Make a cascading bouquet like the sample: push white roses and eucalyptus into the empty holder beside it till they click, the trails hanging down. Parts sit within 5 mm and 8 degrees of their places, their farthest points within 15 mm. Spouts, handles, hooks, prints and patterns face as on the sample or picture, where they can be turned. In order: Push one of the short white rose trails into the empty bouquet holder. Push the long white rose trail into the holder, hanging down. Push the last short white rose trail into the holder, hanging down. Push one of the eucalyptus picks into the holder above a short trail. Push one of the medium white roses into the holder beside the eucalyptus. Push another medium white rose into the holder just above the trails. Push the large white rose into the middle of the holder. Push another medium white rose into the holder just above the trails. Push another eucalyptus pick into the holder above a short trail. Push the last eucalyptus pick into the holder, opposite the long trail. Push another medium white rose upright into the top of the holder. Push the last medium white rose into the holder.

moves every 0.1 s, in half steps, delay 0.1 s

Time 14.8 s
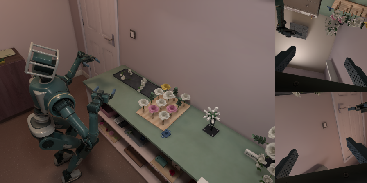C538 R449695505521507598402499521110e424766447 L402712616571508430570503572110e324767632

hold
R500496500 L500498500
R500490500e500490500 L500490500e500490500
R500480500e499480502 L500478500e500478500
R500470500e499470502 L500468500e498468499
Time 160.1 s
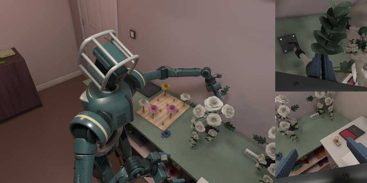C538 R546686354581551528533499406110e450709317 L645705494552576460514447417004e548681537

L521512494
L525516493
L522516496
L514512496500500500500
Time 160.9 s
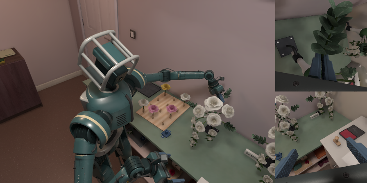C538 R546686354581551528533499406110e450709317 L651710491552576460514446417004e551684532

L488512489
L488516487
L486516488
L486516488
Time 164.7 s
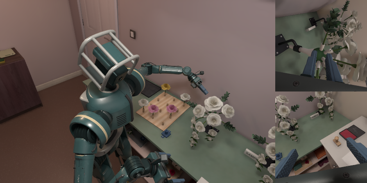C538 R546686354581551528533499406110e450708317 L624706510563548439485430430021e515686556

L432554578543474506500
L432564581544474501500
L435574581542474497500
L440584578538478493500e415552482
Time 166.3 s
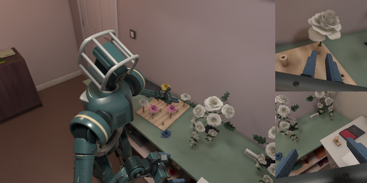C538 R546686354581551528533499406110e450709317 L595766561591540514516500401020e476717539

L517508504
hold
hold
L500500500
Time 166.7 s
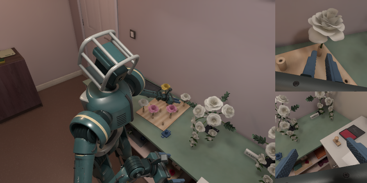C538 R546686354581551528533499406110e450709317 L598768562591539515517500401020e480718538

hold
L504502501
L516504503
L529506507
L539508507
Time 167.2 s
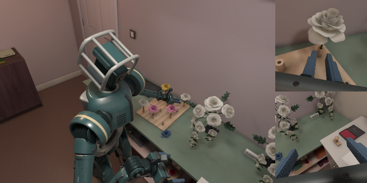C538 R546686354581551528533499406110e450709317 L600769562591540515517499401020e482718539

L543510508
L540510509
L536508507
L527506505
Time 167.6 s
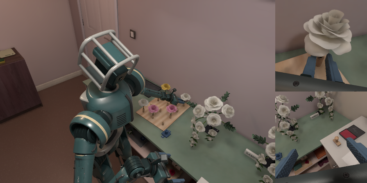C538 R546686354581551528533499406110e450709317 L609771564591539515517499401020e492718540

L517502504
hold
hold
L500500500500500500480
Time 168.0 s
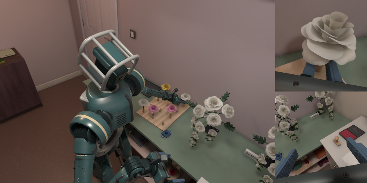C538 R546686354581551528533499406110e450709317 L612771565591540515517499401020e497717541

hold
hold
hold
hold
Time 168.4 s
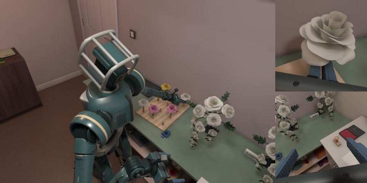C538 R546686354581551528533499406110e450709317 L612771565591540515517499401005e497717541

hold
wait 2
L500482500
L500464500
L500448500
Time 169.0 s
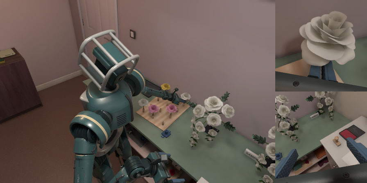C538 R546686354581551528533499406110e450709317 L612767565591540515517499401004e495717541

L500442500
L501434496
L505430488502500501500
L513424466500500506500
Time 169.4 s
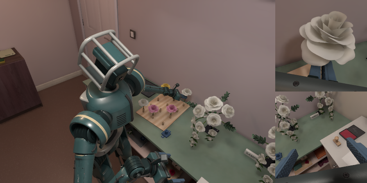C538 R546686354581551528533499406110e450709317 L612756564590540515517500401004e491716542

L520420443498502511500
L528422426495508514500
L532426414492516515500
L536430407488526514500
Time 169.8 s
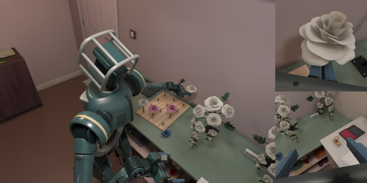C538 R546686354581551528533499406110e450709317 L618737548587549509511499401004e495714543

L537434402485534514500
L536432401482542511500
L535426403482546505500e557434532
L529424403483548498500
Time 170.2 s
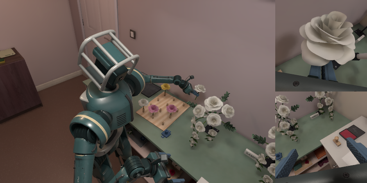C538 R546686354581551528533499406110e450709317 L624725530582555483487489401004e504704551

L523418403482548493500
L519416402484548491500
L516418403484548491500
L517424401485548490500
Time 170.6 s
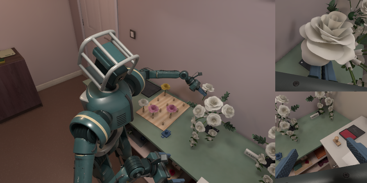C538 R546686354581551528533499406110e450709317 L628708509572549450454480414004e515695553

L519434402487544491500e567474481
L521456418490532494500e561480479
L520480438494520498500e549498474
L518500458497510497500e535510475
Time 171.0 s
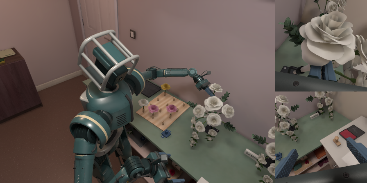C538 R546686354581551528533499406110e450709317 L633697489556540427430476433004e531690547

L517508472498504499500
L509508487
hold
L500500500
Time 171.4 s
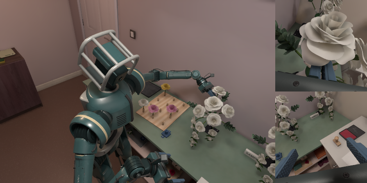C538 R546686354581551528533499406110e450709317 L635698486555540426429476434004e534692545

hold
L501500498
L508500491
L517500483
L520500480
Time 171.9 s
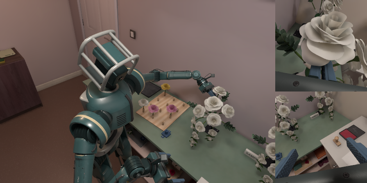C538 R546686354581551528533499406110e450709317 L637698484555539426429476434004e536693543

L517502480
L513504485
L508504491
L501508496
